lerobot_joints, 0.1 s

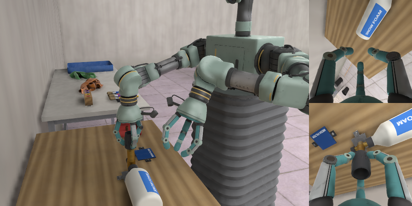R joints 73 10 -67 76 -159 131 174, 558 -30 993, 0 0 -100, 95 31 0, 33, tips 0 -23 146, 22 13 145, -22 13 146. L joints 85 49 -81 121 -152 105 -98, 540 223 1074, 50 0 -87, -62 -69 -36, 42, tips 0 29 146, 25 -14 147, -25 -14 147. Torso joints 445. Base. Camera 968 776 1433, -51 -80 -31, -84 54 -1
{"right_j1.pos": 73.2, "right_j2.pos": 9.9, "right_j3.pos": -67.4, "right_j4.pos": 75.8, "right_j5.pos": -159.3, "right_j6.pos": 131.0, "right_j7.pos": 173.9, "right_grip.pos": 23, "right_thumb_x.pos": 0.0, "right_thumb_y.pos": -23.1, "right_thumb_z.pos": 145.6, "right_index_x.pos": 22.0, "right_index_y.pos": 12.6, "right_index_z.pos": 145.2, "right_middle_x.pos": -21.6, "right_middle_y.pos": 13.2, "right_middle_z.pos": 145.6, "left_j1.pos": 84.8, "left_j2.pos": 49.2, "left_j3.pos": -81.0, "left_j4.pos": 121.0, "left_j5.pos": -151.7, "left_j6.pos": 104.5, "left_j7.pos": -98.2, "left_grip.pos": 29, "left_thumb_x.pos": 0.0, "left_thumb_y.pos": 29.0, "left_thumb_z.pos": 146.4, "left_index_x.pos": 25.0, "left_index_y.pos": -14.0, "left_index_z.pos": 146.6, "left_middle_x.pos": -24.8, "left_middle_y.pos": -14.4, "left_middle_z.pos": 146.6, "t1.pos": 444.9, "forward.pos": 0.0, "left.pos": 0.0, "turn_left.pos": 0.0}

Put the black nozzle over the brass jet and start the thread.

{"right_j1.pos": 72.1, "right_j2.pos": 9.6, "right_j3.pos": -65.8, "right_j4.pos": 75.8, "right_j5.pos": -162.0, "right_j6.pos": 132.7, "right_j7.pos": 174.3, "right_grip.pos": 13, "right_thumb_x.pos": 0.0, "right_thumb_y.pos": 10.4, "right_thumb_z.pos": 124.9, "right_index_x.pos": -17.7, "right_index_y.pos": -10.5, "right_index_z.pos": 112.3, "right_middle_x.pos": 18.5, "right_middle_y.pos": -11.7, "right_middle_z.pos": 111.7, "left_j1.pos": 84.9, "left_j2.pos": 49.2, "left_j3.pos": -81.0, "left_j4.pos": 120.9, "left_j5.pos": -151.7, "left_j6.pos": 104.5, "left_j7.pos": -98.3, "left_grip.pos": 30, "left_thumb_x.pos": 0.0, "left_thumb_y.pos": 28.9, "left_thumb_z.pos": 146.4, "left_index_x.pos": 25.2, "left_index_y.pos": -14.3, "left_index_z.pos": 146.7, "left_middle_x.pos": -24.9, "left_middle_y.pos": -14.8, "left_middle_z.pos": 146.8, "t1.pos": 444.9, "forward.pos": -0.1, "left.pos": 0.0, "turn_left.pos": 0.0}
